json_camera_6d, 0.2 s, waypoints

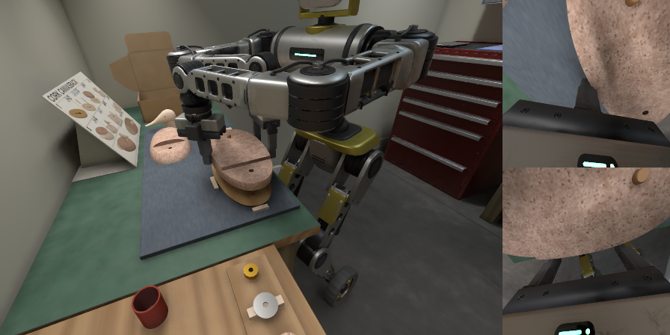R 37 -64 658, 5 84 54, -33 -49 81, 100. L -116 -22 612, 7 84 54, 95 10 -28, 0. Base. Camera 1197, -6 -84 -54
{"right": {"position": [0.037, -0.064, 0.658], "rotation": [-0.944, 0.216, -0.251, -0.327, -0.493, 0.806], "gripper": 0.100}, "left": {"position": [-0.116, -0.022, 0.612], "rotation": [0.289, -0.540, 0.790, 0.955, 0.100, -0.280], "gripper": 0.000}, "base": [0.000, 0.000, 0.000]}

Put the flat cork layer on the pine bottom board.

{"right": {"position": [0.029, -0.050, 0.663], "rotation": [-0.948, 0.187, -0.257, -0.317, -0.494, 0.810], "gripper": 0.099}, "left": {"position": [-0.107, -0.012, 0.625], "rotation": [0.296, -0.554, 0.778, 0.950, 0.084, -0.302], "gripper": 0.000}, "base": [0.000, 0.000, 0.000]}
